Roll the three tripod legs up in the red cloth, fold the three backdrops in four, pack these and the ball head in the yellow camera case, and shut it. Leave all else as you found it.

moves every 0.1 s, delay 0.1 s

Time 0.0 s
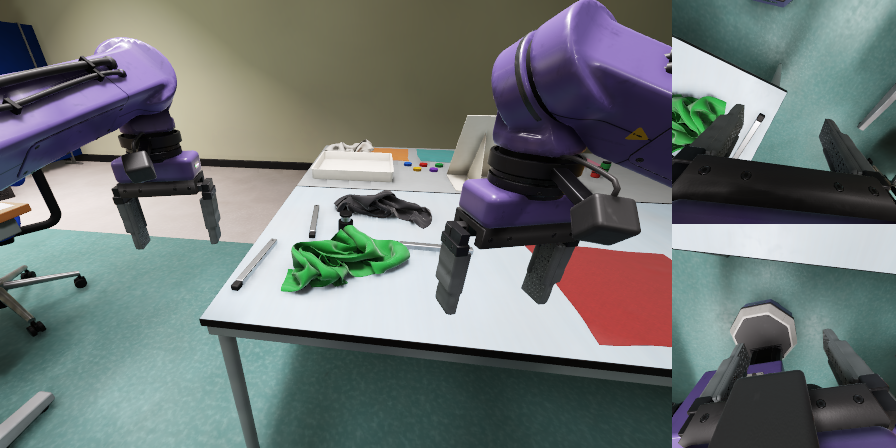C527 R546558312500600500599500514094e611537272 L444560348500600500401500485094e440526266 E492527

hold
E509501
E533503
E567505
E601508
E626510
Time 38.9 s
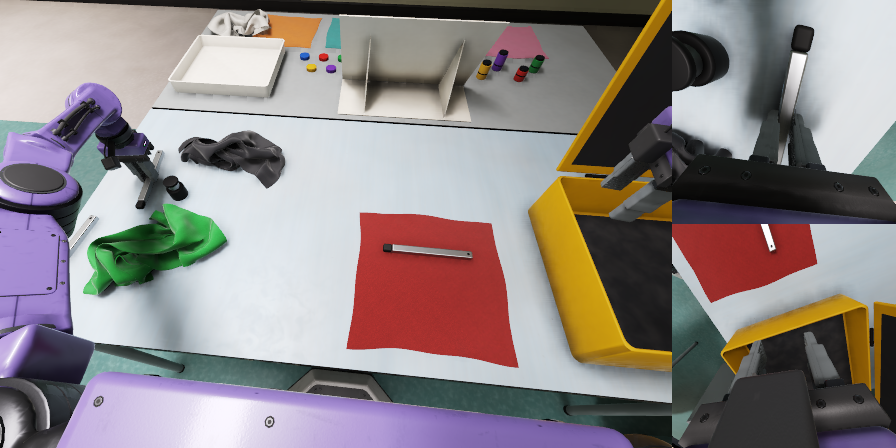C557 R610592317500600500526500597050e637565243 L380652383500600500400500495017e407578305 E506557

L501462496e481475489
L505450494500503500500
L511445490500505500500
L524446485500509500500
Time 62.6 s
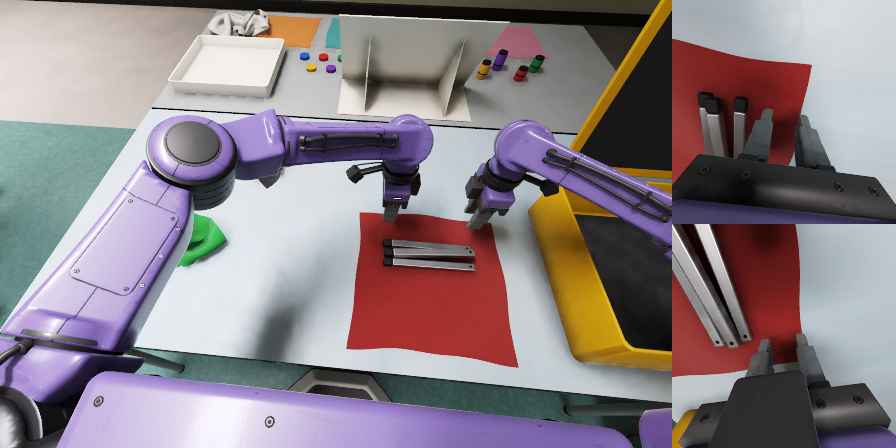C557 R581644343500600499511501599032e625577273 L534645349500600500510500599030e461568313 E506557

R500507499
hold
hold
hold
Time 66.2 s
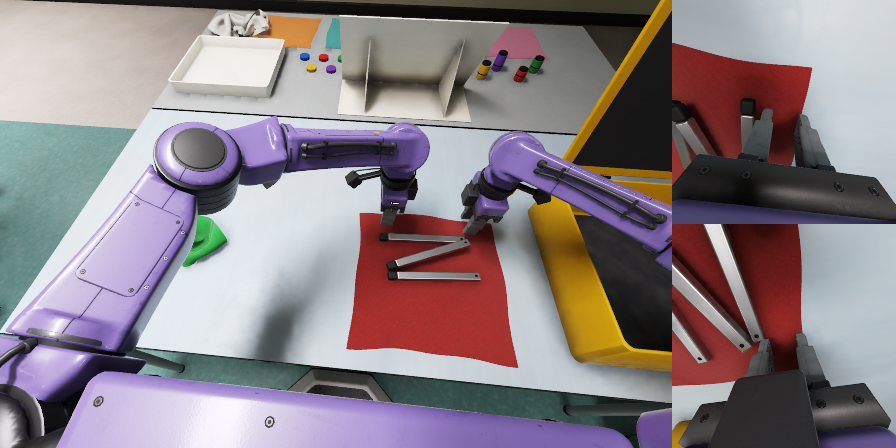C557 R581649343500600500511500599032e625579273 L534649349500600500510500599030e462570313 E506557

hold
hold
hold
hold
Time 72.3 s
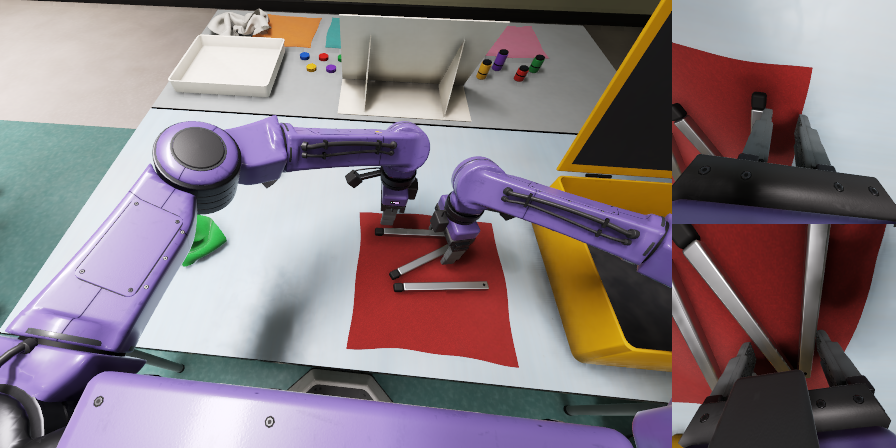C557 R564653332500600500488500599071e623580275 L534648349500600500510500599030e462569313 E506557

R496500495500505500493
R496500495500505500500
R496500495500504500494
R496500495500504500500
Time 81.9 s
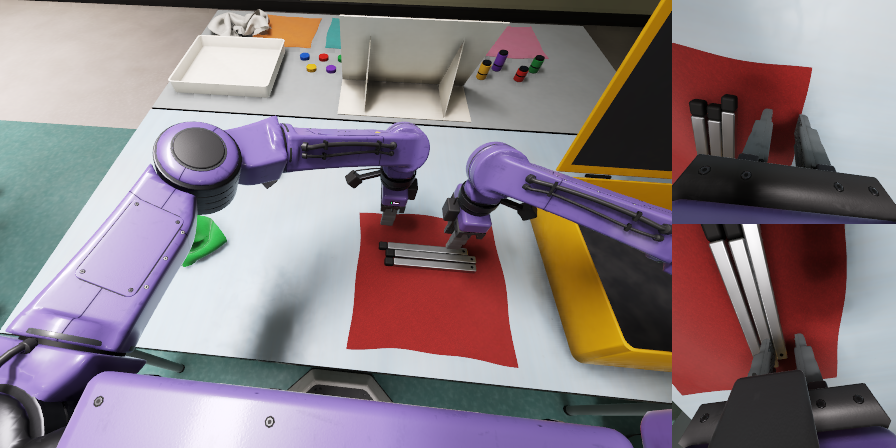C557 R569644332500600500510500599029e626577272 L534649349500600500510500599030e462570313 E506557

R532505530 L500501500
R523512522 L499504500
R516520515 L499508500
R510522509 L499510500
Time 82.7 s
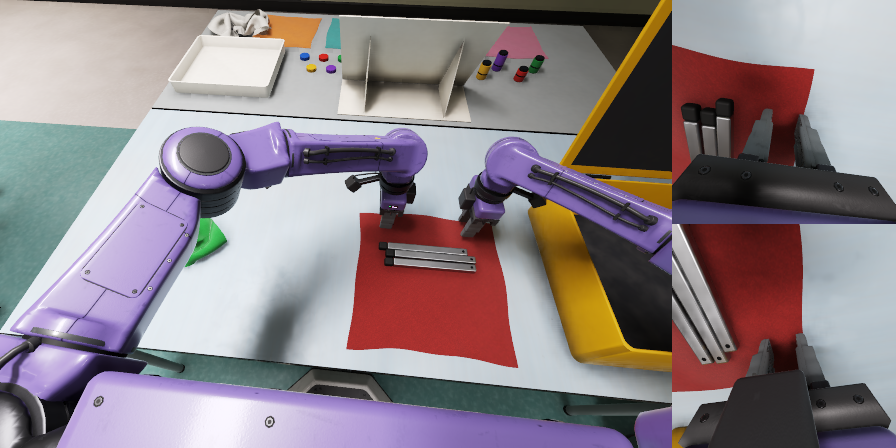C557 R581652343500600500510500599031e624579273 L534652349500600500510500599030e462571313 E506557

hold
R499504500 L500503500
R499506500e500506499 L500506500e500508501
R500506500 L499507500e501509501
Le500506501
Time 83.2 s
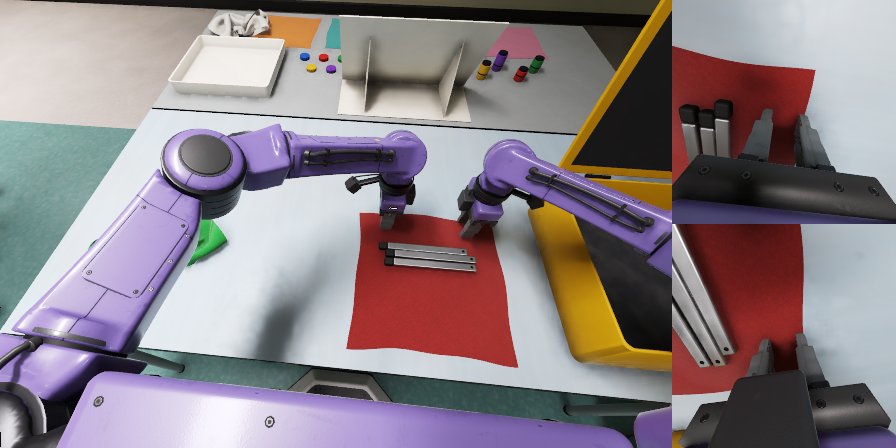C557 R581653343500600500510500599031e624580274 L534653349500600500511500599030e463572313 E506557

R500501500
L500500500500500500500
hold
hold
R500500500
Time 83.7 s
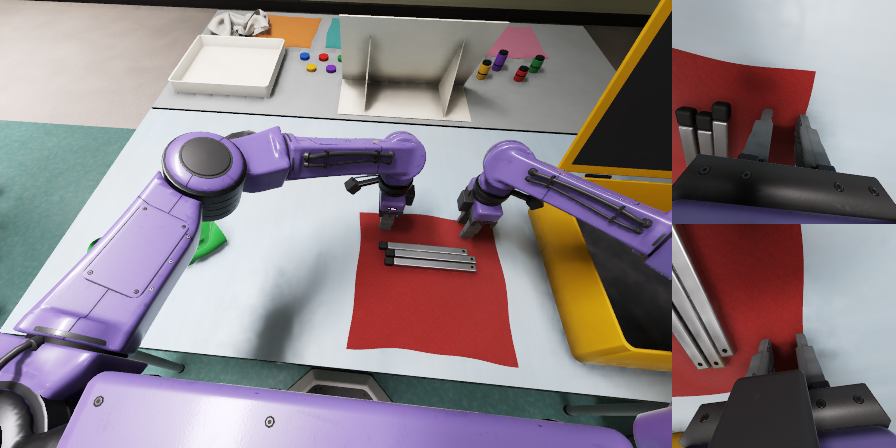C557 R581654343500600500510500599031e624581274 L534654349500600500511500599030e462573313 E506557

R500501500
R500502500 L500501500
R500503500 L500503500
R500504500 L500504500
R500504500500500500497 L500504500
L500505500
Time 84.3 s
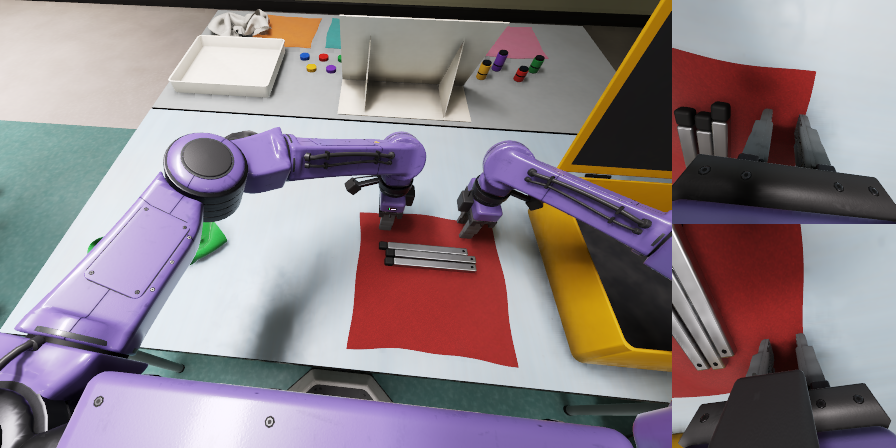C557 R581654344500600500510500599031e624581274 L534654349500600500510500599030e463574313 E506557

R500504499499500500497 L500504500499500500496
L500504499
R500504499499500500497 L500504499499500500496
R500504498 L500504498
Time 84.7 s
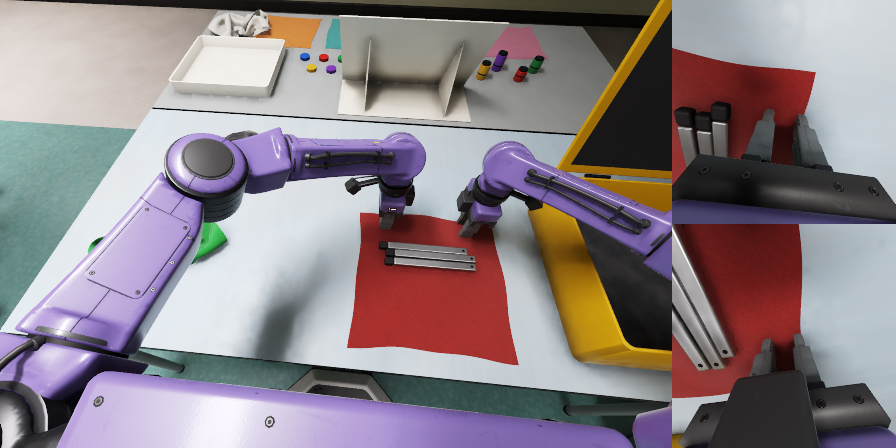C557 R581654344500600500510500599025e624581274 L534654350500600500510500599026e463574313 E506557

R500504498500500500495 L500503498500500500495
R500504497 L500503497
R501503497499500500495 L499504497500500500495
hold
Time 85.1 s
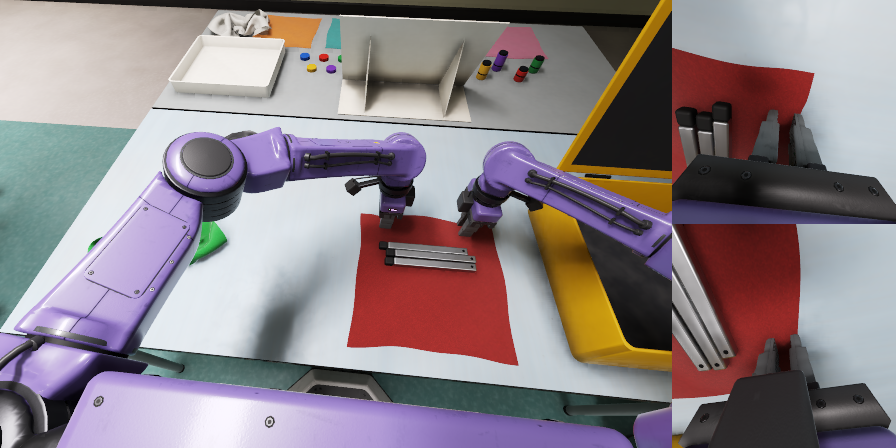C557 R581654343500600501511499599018e624581274 L534654349500600500510500599018e463573313 E506557

R500504498499500500496 L499503498499501501496
R500504498 L499503498
R500503497499500500497 L500504498499500500497
L500504497
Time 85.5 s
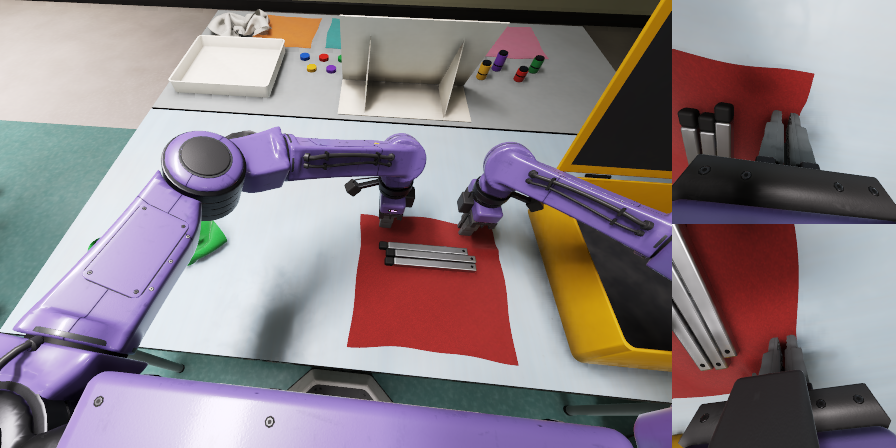C557 R581654343500600501511499599009e624581273 L534654348500600500511500599009e462573313 E506557

R500504497499499500495
R500504497 L500503497
hold
hold
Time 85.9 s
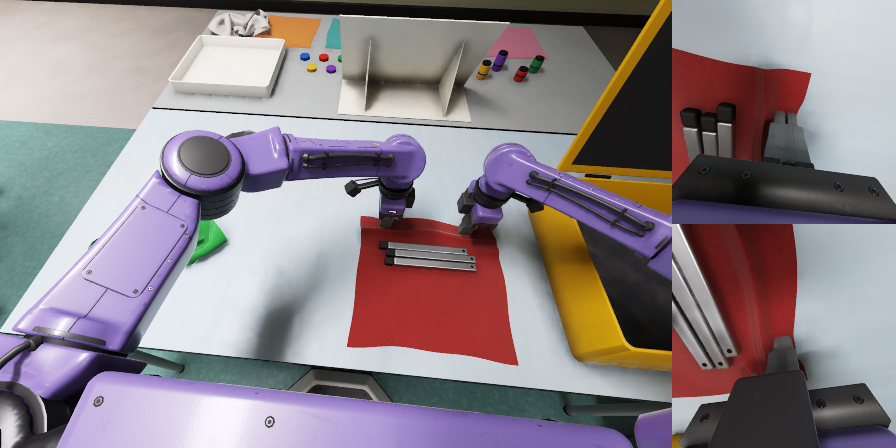C557 R581654342500600500510500599000e625581273 L534654348501600500510500599002e462573313 E506557

L499504499
hold
R501503499
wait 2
R501501499 L500502499
R501499498 L500500498
R501496497 L500496497
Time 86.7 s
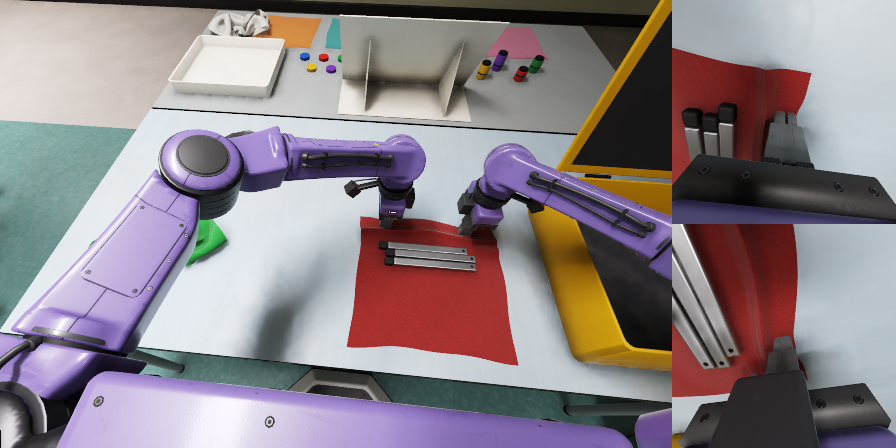C557 R581654342500600500510500600000e625581273 L534654347501600500510500599002e462573313 E506557

R501492497 L500492497
R500489497 L500489497
R500488497 L499488497500500500495
R500490498 L499490497
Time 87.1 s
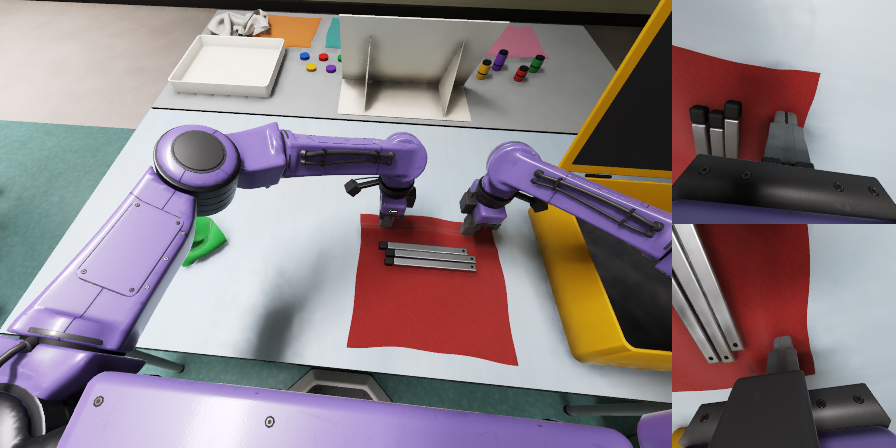C557 R581652341500600500510500600000e625580272 L534652346500600500510500599000e461571313 E506557

R500492498 L500492497
hold
L500497499
hold
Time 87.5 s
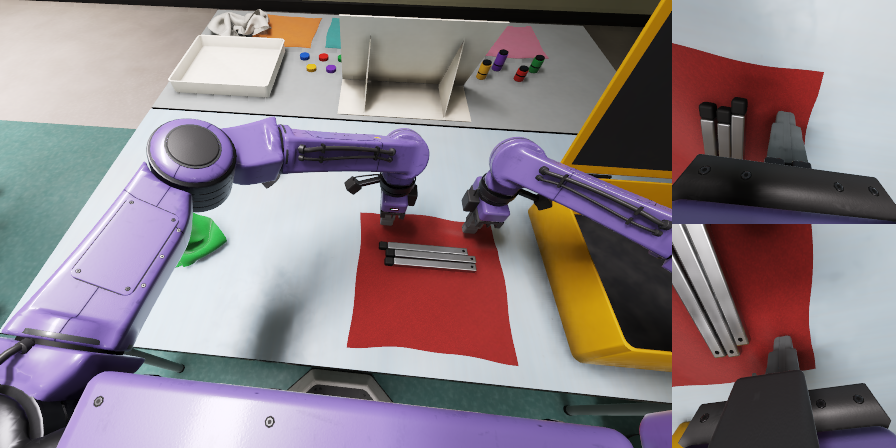C557 R581649340500600500510500600000e626578271 L534649346500600500511500599000e460569313 E506557

hold
hold
R501499501500502500500 L499500501500498500500
R501499501500505500510 L499500501500496500510
R503499502500510500508 L498500503500491500508
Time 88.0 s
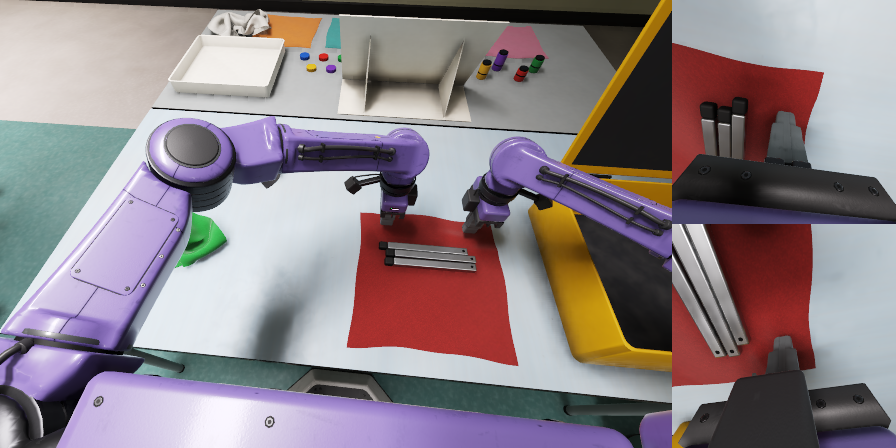C557 R581649340500600500511500599000e626578271 L534649346500600500510500600000e460569313 E506557

R504500503500514500500 L497499504500487500505
R505499504500518500505 L496499505500482500500
R506499505500521500511 L496499506500479500505e500497500
R506499505500523499500e500500500 L496499506500477500500e500497500
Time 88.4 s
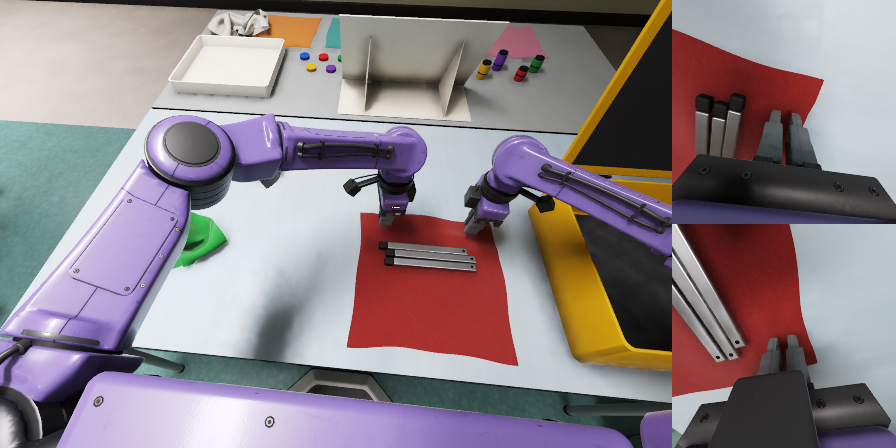C557 R582649341500600500526500596017e626578271 L533649347500600500495500600016e460568313 E506557

R506499505500524499505 L496499506500476500506e500498500
R506499505500524500500 L496499505500476501500e500497499
R506499504501524500506 L496499505500476501506
R506499504501524500500 L496499504500476500500
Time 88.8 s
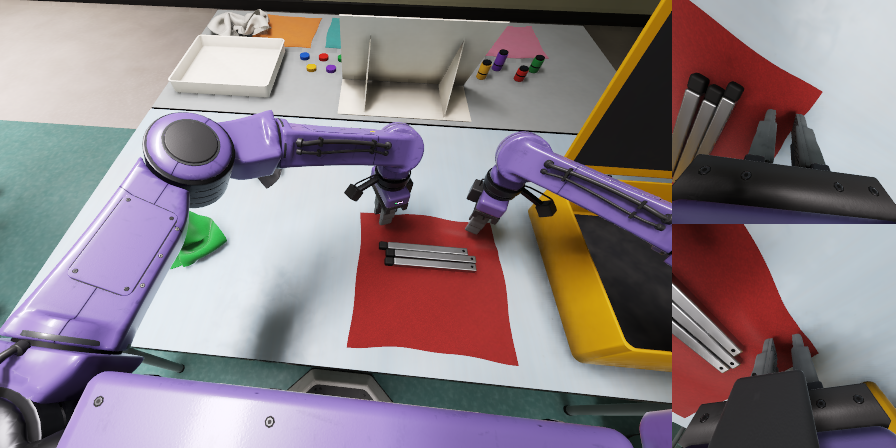C557 R585648343500600500551500586028e626577272 L531649349500600500468500595028e460567313 E506557

R505499503500524500505 L497499504500476500505
R504499504500524500500 L497499504500476500500
R503499504500524500506 L497499504500476500506
R504500503500524500500 L497500504500476500500
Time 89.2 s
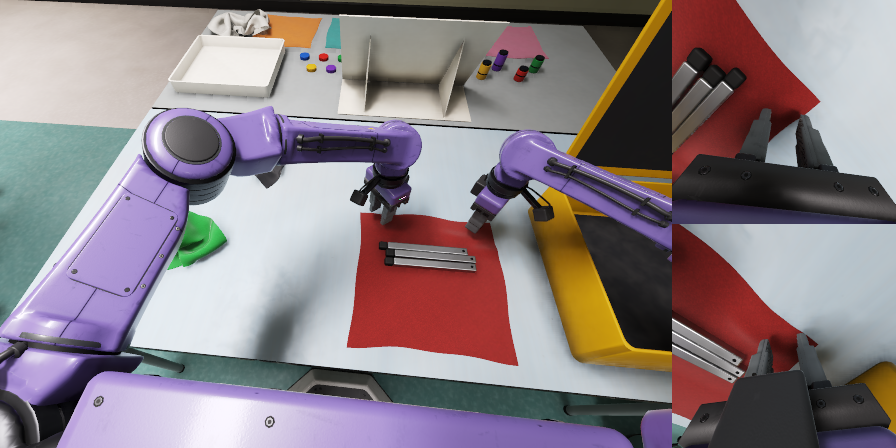C557 R586648344500600500572500569039e626576272 L530648350500600500444500583039e461565313 E506557

R504499503500524500505e500500501 L497500504500476500505e501498500
R504500502500524500500 L498500503500476500500
R503500502500524500506 L498499503500476500506
R503500502500524500500 L498499502500476500500
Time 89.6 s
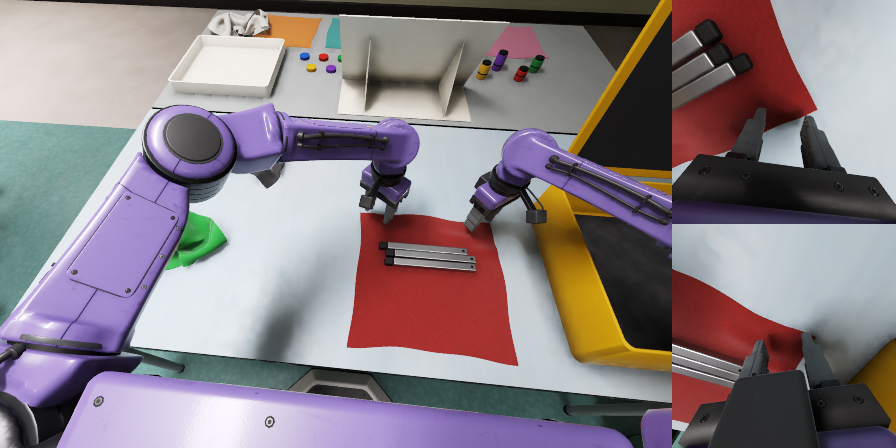C557 R587648345500600500588500547050e625576272 L530648351500600500423500564050e461564313 E506557

R502499502500524500505 L498499502500476500505
R502500501500524499500 L498500502500476500500
R501499501500524499506 L499500502500476500506
R501500501500524500500e500499500 L499500501500476500500e502497499
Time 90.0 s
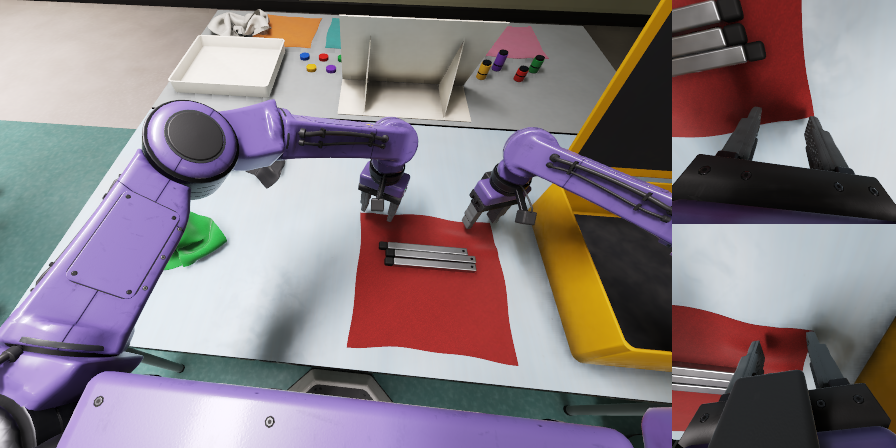C557 R588648345500600500597500525055e625575273 L529648352500600500410500544055e462562312 E506557

R501500501500524500503 L499500500500477500503
R501503501500521500500 L499503500500480500500
R500506500500516500500 L499506500500484500500
R500511500500510500500 L500512500500490500500
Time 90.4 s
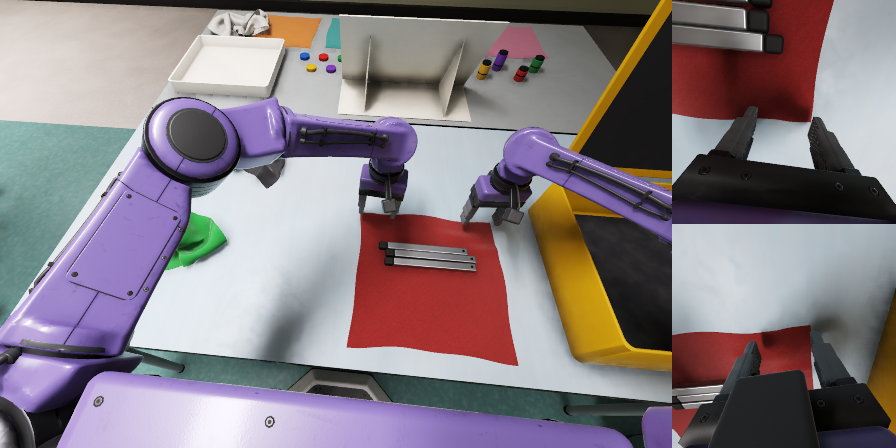C557 R589648346500600500600500498064e625574273 L529648352500600500402500519064e463561312 E506557

R500514500 L500515500
R500512500 L500513500
R500508500
hold
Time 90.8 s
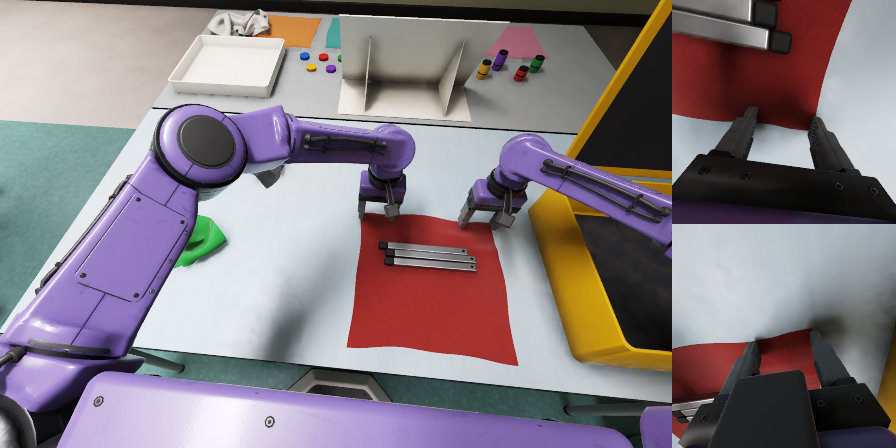C557 R588652346500600500599500489064e624575273 L529653352500600499401500511064e464562312 E506557

hold
hold
R497501497 L502501497
R495502495 L503502495
hold
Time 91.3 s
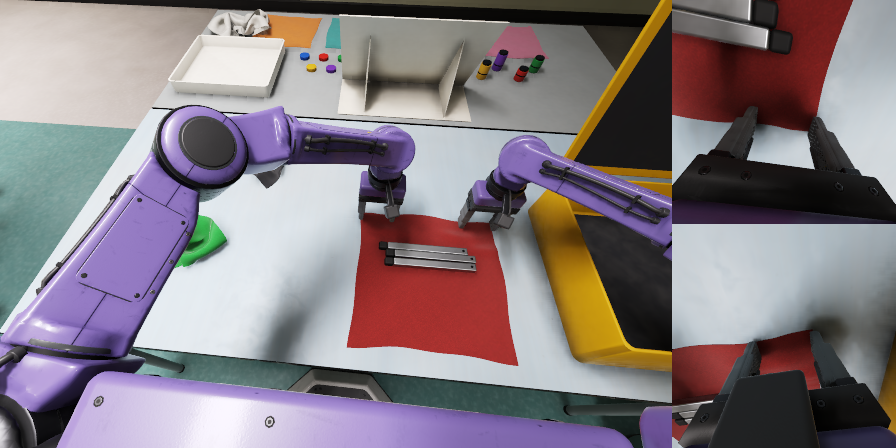C557 R588653346500600500599500489064e624575274 L529653352500600500401500511064e465563312 E506557

hold
R499500499 L500500499
hold
hold
hold
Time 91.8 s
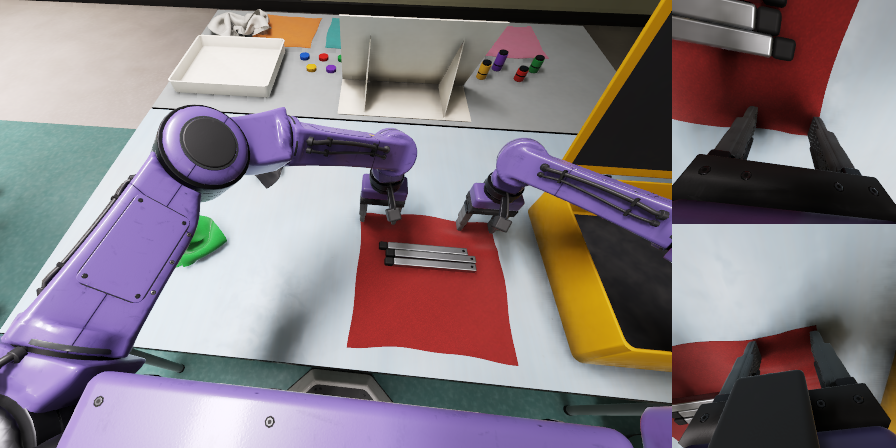C557 R587654345500600500599500489064e625575273 L530654351500600500401500511064e465563311 E506557

R500501500 L500501500
R500503500 L500502500
R500504500 L500503500
R500505500 L500504500
R500505500 L500504500
R500504500500500500494 L500505500500500500494
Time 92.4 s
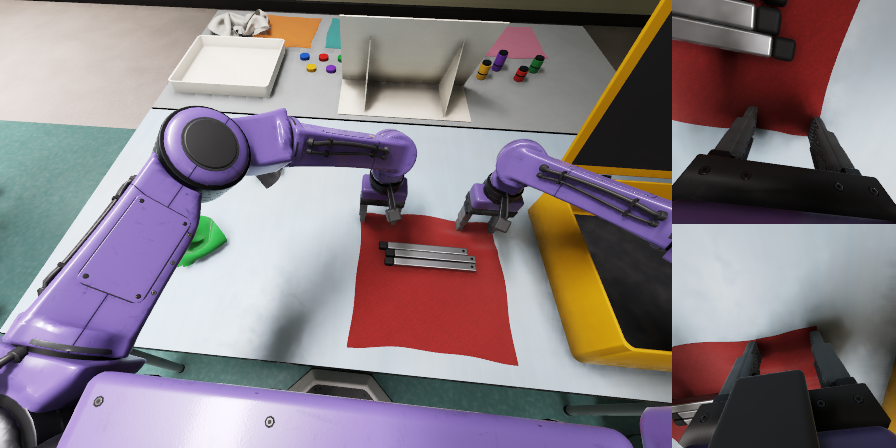C557 R587654345500600500599500489064e625575274 L530654351500600500401500511064e465563312 E506557

R499504500 L502505500
R498504500500500500493 L503504500500500500493
R496504500 L504504499
R496504500500500500494 L504504499500500500494
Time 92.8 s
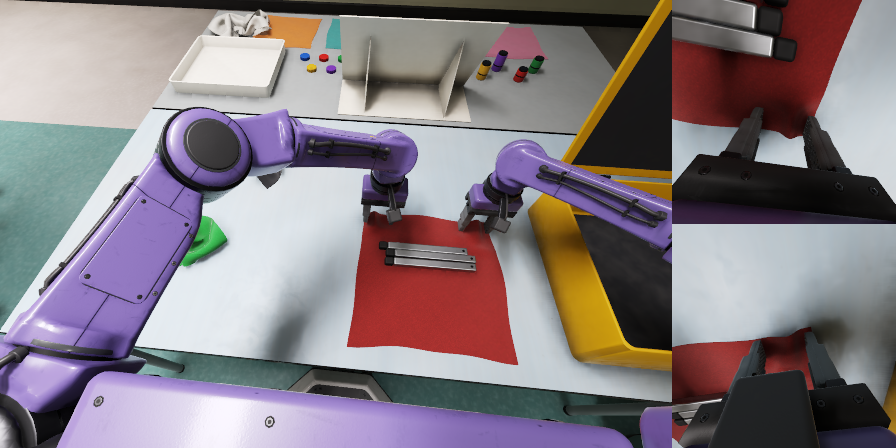C557 R587654345500600501599500489051e625575274 L530654351500600500401500511051e466563312 E506557

R495504500 L505504499
R495504500499500500493 L505504500499500500493
R495504501 L505504500
R496504501499500500494 L505504500499500500494
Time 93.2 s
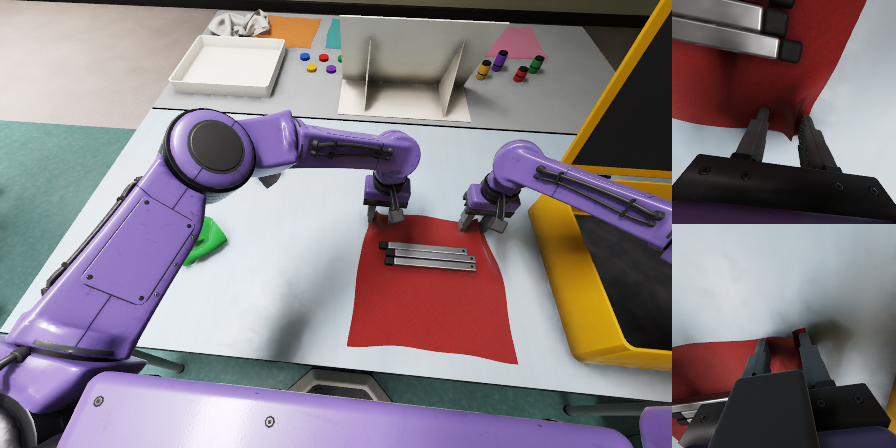C557 R586654345500600501599500489038e624575274 L531654351500600500401500511038e467563312 E506557

R496504501 L505504499500500500500
R496504500500500500494 L505504499500500500494
R495504500 L505504499
R496504500500500500493 L505504500500500500493
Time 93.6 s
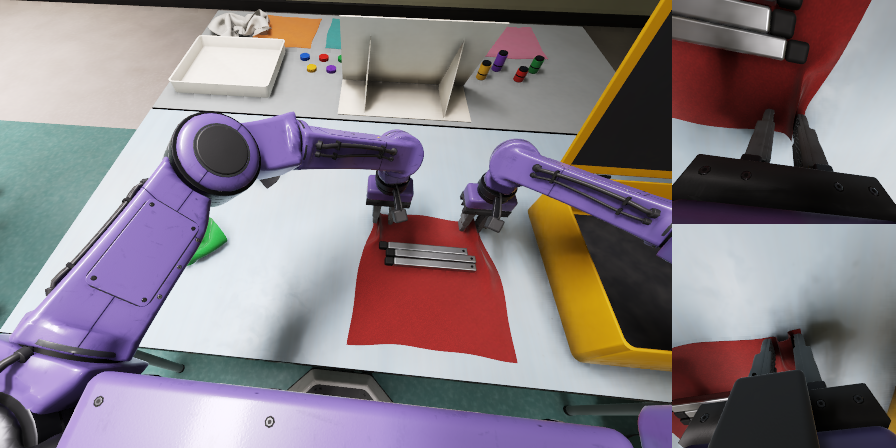C557 R584654345500600500599500489026e624575275 L533654351500600500401500511026e468564311 E506557

R495504500 L505504500
R496504500499500500494 L505504500500500500494
R495504501 L506504499
R496504501499500500494 L506504499499500500494
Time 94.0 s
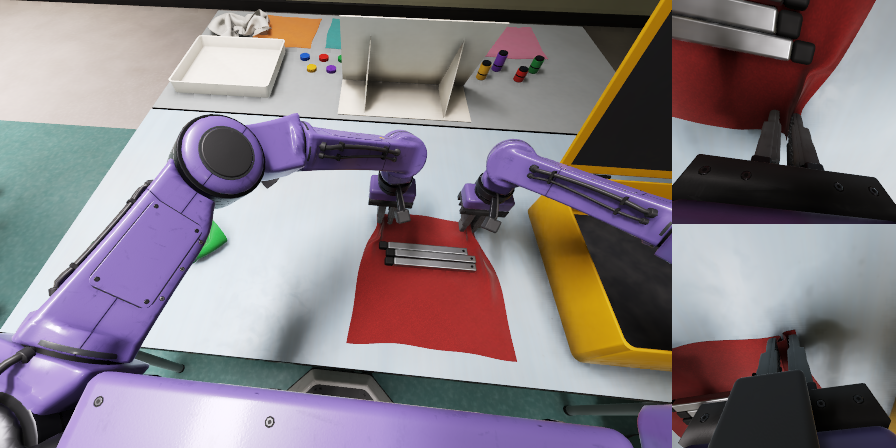C557 R583654345500600501599500489014e623575276 L534654351500600501401500511014e470565311 E506557

R495504501500500500500 L506504499
R496504500500500500494 L505504500499500500495
R495504500500500500494 L505504500
R496504500500500500494 L505504500
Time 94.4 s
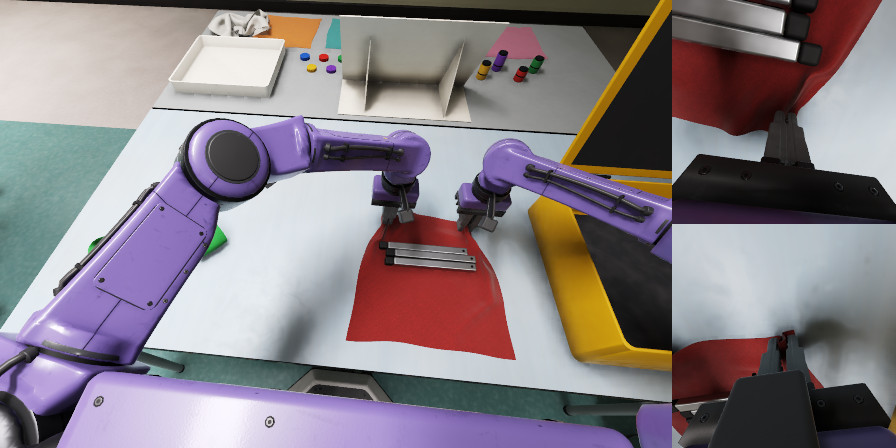C557 R582654346500600500599500489011e623575277 L536654351500600500401500511002e471566310 E506557

hold
hold
hold
hold
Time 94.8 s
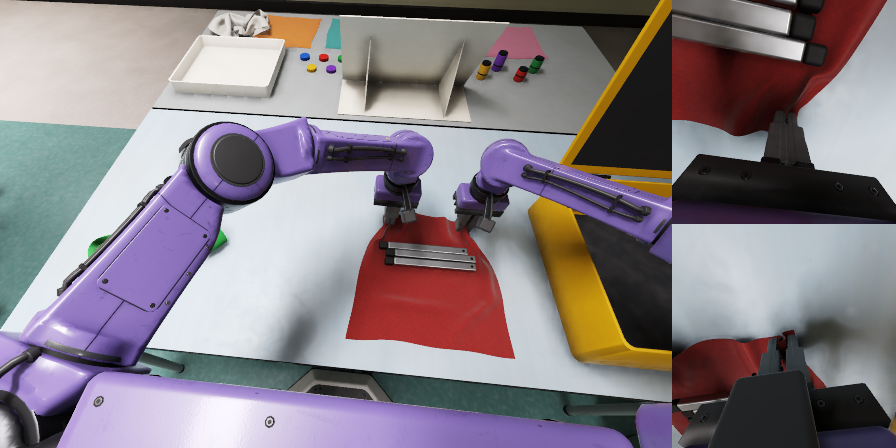C557 R580654346500600501599500489011e622575277 L537654351500600500401500511002e472566310 E506557

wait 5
R499501499501500500500 L500501498501500500500
R500497498502500500500 L500497497503500500500
R500492497505500500500 L499492495505500499500
R500486495507500500500 L499486494507500499500
R500483493508500499500 L498483492508500499500
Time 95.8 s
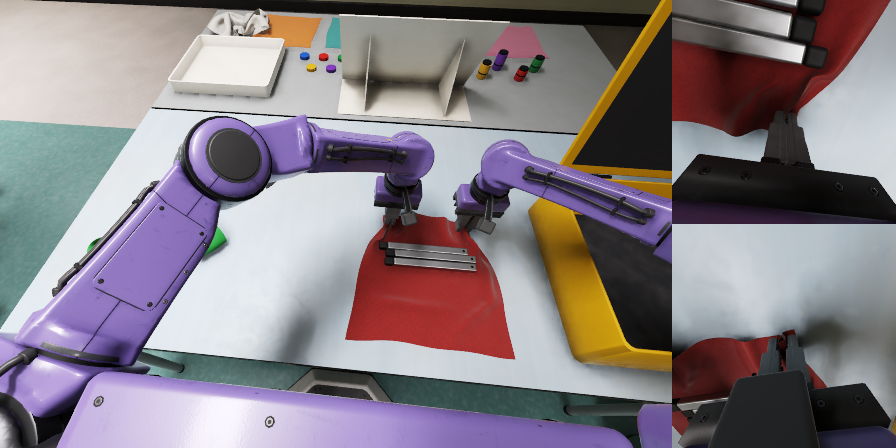C557 R580653344500600503599500489011e623574275 L537653350500600503401500511002e471563309 E506557

R500482491508500499500 L498482491509500499500
R500485490509500499500 L498484490510500499500
R500486491510500499500 L498486489511500499500
R500487489511500499500 L497487488511500499500
